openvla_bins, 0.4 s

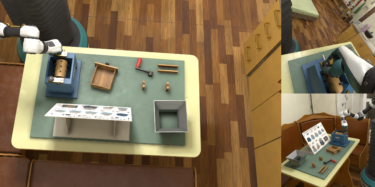R -463 -224 1770, -10 35 93, 79 -54 29, 11, tips 15 29 124, 15 64 125, 7 45 63, -10 43 56, -22 41 51. Base. Camera 1817, 8 -34 -94

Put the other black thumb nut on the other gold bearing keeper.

129 127 126 128 128 128 24 127 118 130 127 138 131 128 128 128 128 128 128 128 128 128 128 128 128
